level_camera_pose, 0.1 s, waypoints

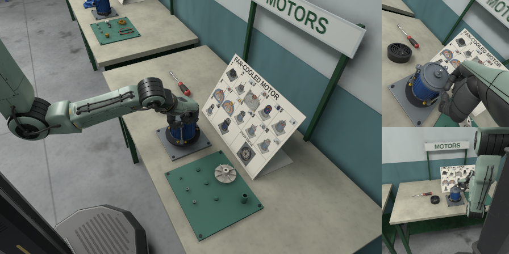R -36 692 674, 0 100 0, 71 0 70, 0, tips 22 42 129, 25 70 131, 8 52 90, -13 48 79. Base. Camera 835, 0 72 69, 100 0 0
R491673418500600500571500570000t500500500i500500500m500500500r500500500 B500500500

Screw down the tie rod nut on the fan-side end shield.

R491673418500600500568500573001t500505500i500495500 B499500500
